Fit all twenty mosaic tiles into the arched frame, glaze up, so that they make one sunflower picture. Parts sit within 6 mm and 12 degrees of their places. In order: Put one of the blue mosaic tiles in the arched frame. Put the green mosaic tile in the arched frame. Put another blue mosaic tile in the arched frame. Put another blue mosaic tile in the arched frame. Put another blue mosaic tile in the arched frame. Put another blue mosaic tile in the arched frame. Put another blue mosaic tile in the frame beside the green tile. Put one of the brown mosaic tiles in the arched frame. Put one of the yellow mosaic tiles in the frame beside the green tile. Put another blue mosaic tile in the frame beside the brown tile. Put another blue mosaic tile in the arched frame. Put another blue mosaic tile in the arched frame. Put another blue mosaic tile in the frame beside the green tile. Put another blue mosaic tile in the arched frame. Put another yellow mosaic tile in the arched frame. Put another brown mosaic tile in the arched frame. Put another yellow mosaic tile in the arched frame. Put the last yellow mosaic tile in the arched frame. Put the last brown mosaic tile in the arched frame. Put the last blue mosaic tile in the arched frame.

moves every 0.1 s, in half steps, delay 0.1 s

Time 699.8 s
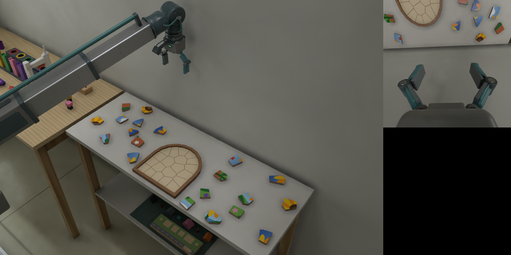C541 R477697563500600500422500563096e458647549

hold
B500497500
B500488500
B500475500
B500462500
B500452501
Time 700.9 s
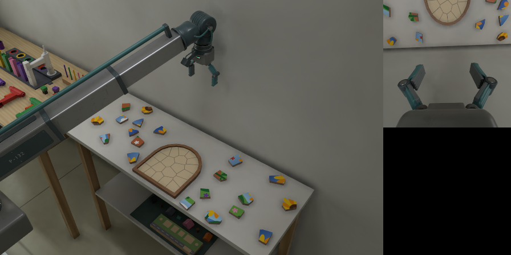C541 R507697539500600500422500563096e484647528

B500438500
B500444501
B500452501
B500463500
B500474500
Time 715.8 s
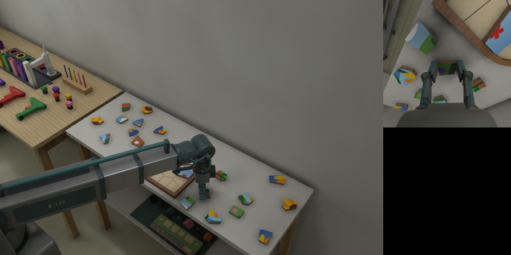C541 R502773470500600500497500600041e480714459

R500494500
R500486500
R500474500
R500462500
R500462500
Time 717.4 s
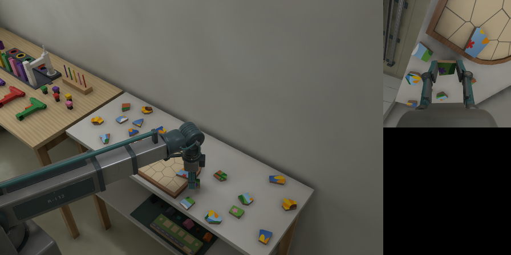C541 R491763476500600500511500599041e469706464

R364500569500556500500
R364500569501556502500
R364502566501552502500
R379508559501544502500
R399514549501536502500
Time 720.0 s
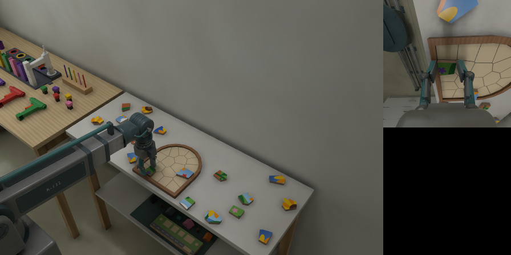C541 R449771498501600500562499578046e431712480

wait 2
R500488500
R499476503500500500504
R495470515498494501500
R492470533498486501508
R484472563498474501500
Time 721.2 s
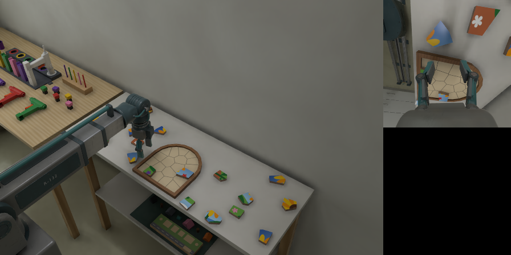C541 R444763520500600500534500594057e429706497

R459500656500426500500
R459500656500426500500
R459502656500428500500
R460504653501432502500
R464510637501442502500
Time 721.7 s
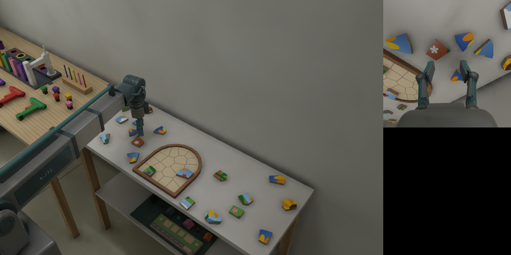C541 R436763552500600499483501599057e425706527

R471516614501452502500
R480520582500466500500
R485520556502476499500
R493516530
hold
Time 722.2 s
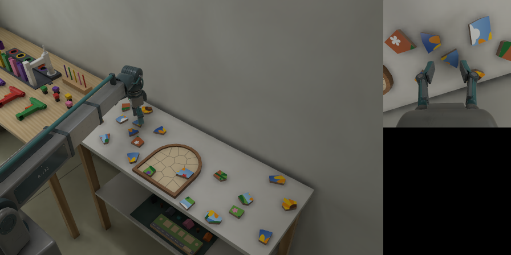C541 R431767572500600499456501590057e421708549

hold
hold
hold
R500514500
R500528500
R500536500
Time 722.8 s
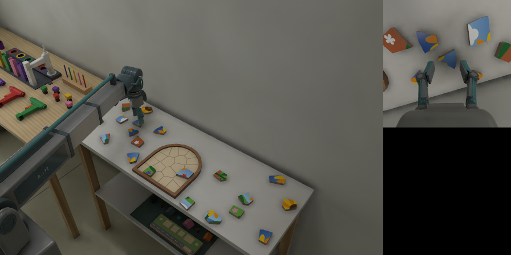C541 R431768573501600500455500589057e421710550

R500532500
R499522498
hold
hold
hold
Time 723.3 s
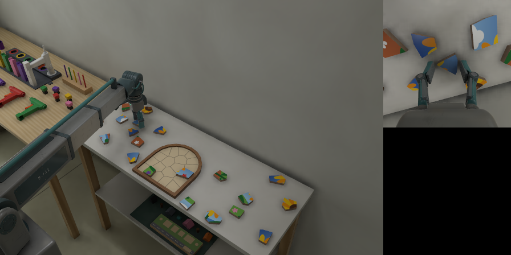C541 R431773573500600500455500589057e421714550

R500500500500500500484
hold
hold
hold
hold
hold
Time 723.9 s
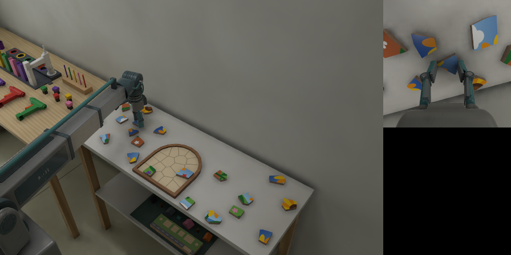C541 R431773573501600500455500589045e421714550

R500496500500500500496
R500488500
R500474500
R500460500
R500460500
hold
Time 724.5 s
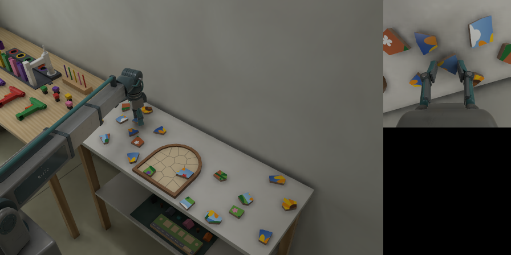C541 R431769573501600500455500589045e421712550

R500488500
hold
hold
hold
R508492490
R519484474
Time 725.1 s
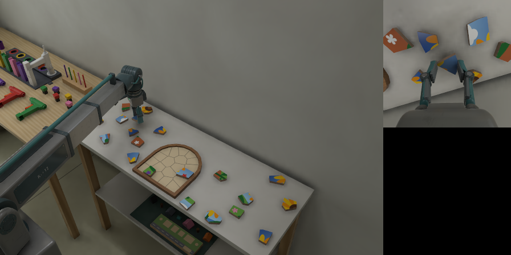C541 R431767573500600500455500589045e421709550

R536478452
R552478431501502502500
R567486410
R578492394498504501500
R587498384
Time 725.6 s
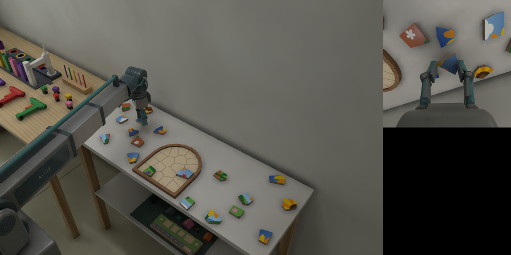C541 R438763563500600501455499589045e427706540

R591500380499504498500
R592500379499504498500
R590502382
R579508396500504500500
R567514413
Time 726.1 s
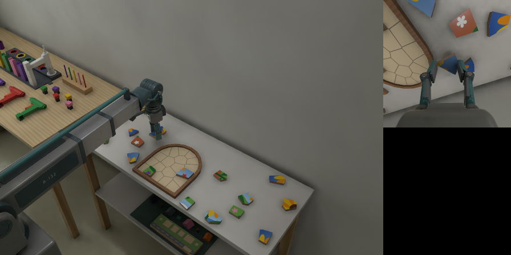C541 R456763538500600500458500591045e441705518

R548520436
R532522457
R516516476
hold
R502502496
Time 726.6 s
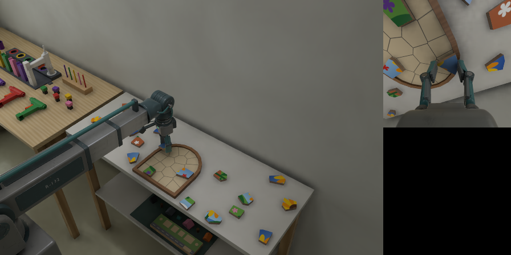C541 R465767525500600500459500591045e449708506

hold
hold
R501504502499502498500
R501506502
R500512500
R500514500
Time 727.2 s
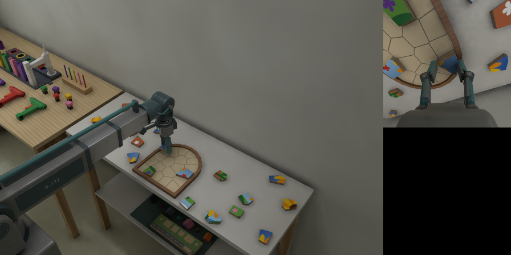C541 R466767525500600500459500591045e449709506

R499518498
R500518500
R500514500
R500508500500500500510
R500502500500500500505
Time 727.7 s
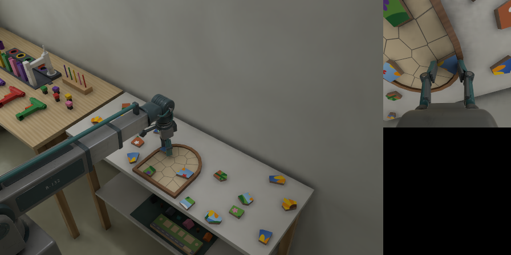C541 R466771525501600500459500591045e449712506

hold
hold
hold
hold
hold
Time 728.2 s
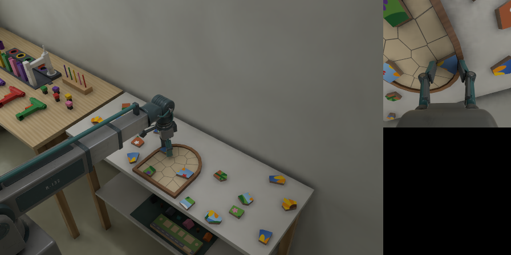C541 R466771525501600500459500591050e449712506

hold
R500490500
R499478503500500500504
R495464515500498500500
R491460531500494500509
R484466559500488500500
R478476583500484500500
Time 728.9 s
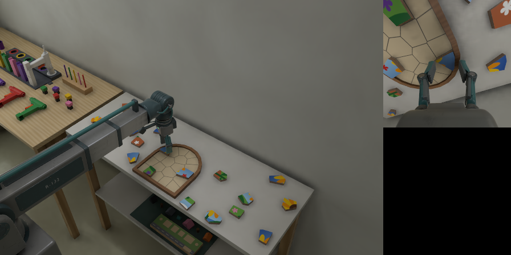C541 R465766527501600500458500591057e449708508

R471486611501478502500
R465494627501474502500
R465502624501474502500
R469510607500478500500
R478520579500484500500
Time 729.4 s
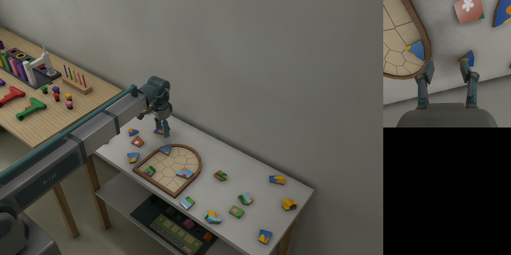C541 R460763548500600500445500584059e446705527

R485528553
R493524527
hold
hold
hold
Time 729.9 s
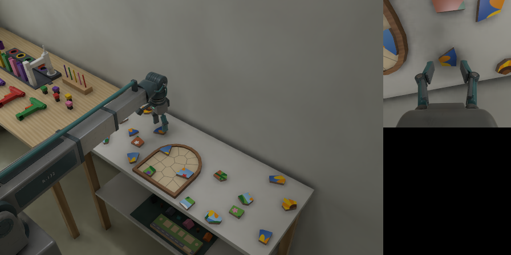C541 R457767559500600500440500580059e444709538

R500514500500498500500
R500528500
R500536500
R500534500
R500522500
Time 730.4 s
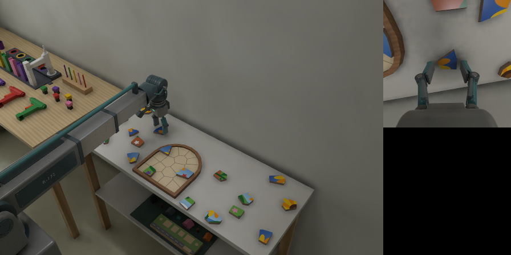C541 R457771559500600500439500579059e444712538

hold
R500504500
R500502500500500500483
hold
hold
